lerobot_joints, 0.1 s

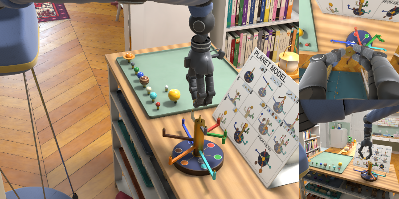R joints 116 52 -129 116 -68 6 -129, 668 -359 196, 0 -1 -100, 16 -99 1, 19, tips 0 -22 176, 15 20 178, -15 20 178. Torso joints 772. Base. Camera 273 -1669 1047, 15 83 -53, 98 -18 -1
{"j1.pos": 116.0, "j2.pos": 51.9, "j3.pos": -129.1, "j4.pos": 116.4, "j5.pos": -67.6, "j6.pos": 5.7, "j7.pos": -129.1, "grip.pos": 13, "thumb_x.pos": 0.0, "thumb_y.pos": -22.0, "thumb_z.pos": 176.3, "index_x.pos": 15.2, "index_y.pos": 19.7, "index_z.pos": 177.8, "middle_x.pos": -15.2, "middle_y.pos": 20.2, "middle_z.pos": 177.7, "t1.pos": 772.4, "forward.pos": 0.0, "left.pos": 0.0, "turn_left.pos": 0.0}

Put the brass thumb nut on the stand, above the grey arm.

{"j1.pos": 117.9, "j2.pos": 54.4, "j3.pos": -130.4, "j4.pos": 116.3, "j5.pos": -68.5, "j6.pos": 6.2, "j7.pos": -146.5, "grip.pos": 3, "thumb_x.pos": 0.0, "thumb_y.pos": -13.5, "thumb_z.pos": 173.6, "index_x.pos": 15.2, "index_y.pos": 13.4, "index_z.pos": 176.0, "middle_x.pos": -15.2, "middle_y.pos": 13.7, "middle_z.pos": 175.8, "t1.pos": 772.5, "forward.pos": 0.0, "left.pos": 0.0, "turn_left.pos": 0.0}
